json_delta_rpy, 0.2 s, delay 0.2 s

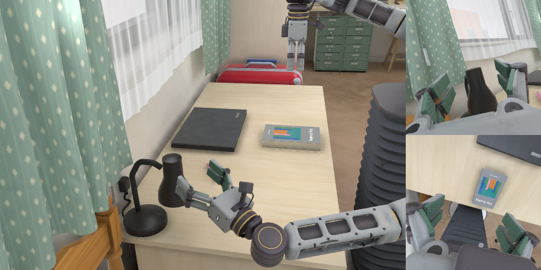R 506 45 321, 0 0 -100, 0 -100 0, 112. L 719 562 190, 79 -53 32, -56 -83 2, 89. Camera 507 1310 682, 22 -87 -44, -97 -23 -4

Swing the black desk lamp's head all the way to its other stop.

{"right": {"position": {"x": 0.0, "y": 0.1, "z": 0.0}}, "left": {"position": {"x": 0.0, "y": 0.1, "z": 0.0}}}
